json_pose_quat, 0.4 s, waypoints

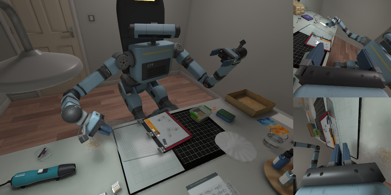R 526 -573 108, 39 68 -63, -4 -67 -75, 8. L 555 125 349, -19 -98 -7, -93 16 34, 94. Camera 986 -672 595, -69 46 -56, 55 84 2
{"right": {"position": [0.526, -0.573, 0.108], "rotation": [0.397, -0.896, 0.100, -0.172], "gripper": 0.008}, "left": {"position": [0.555, 0.125, 0.349], "rotation": [0.593, 0.554, -0.477, 0.337], "gripper": 0.094}}

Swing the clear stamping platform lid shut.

{"right": {"position": [0.529, -0.519, 0.182], "rotation": [0.290, -0.937, 0.083, -0.175], "gripper": 0.004}}
